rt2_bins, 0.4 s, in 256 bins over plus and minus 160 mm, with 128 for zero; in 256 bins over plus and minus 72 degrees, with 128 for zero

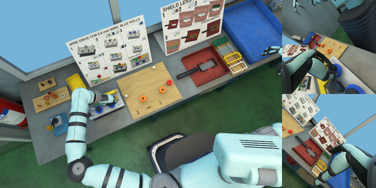R 320 -392 347, 0 0 -100, 100 0 0, 81, tips 13 -10 103, 18 89 104, 3 89 105. L 512 292 103, 0 -1 -100, 15 99 -1, 14, tips 14 -22 104, 14 -59 105, 5 -38 53. Base. Camera 243 240 966, 28 -13 -95, -42 -91 0

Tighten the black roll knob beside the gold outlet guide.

0 128 128 128 128 128 128 0 128 128 128 128 128 128 128 128 128 128 128 127 128 128 146 214 127 128 128 128 128 128 128 128 128 128 128 128
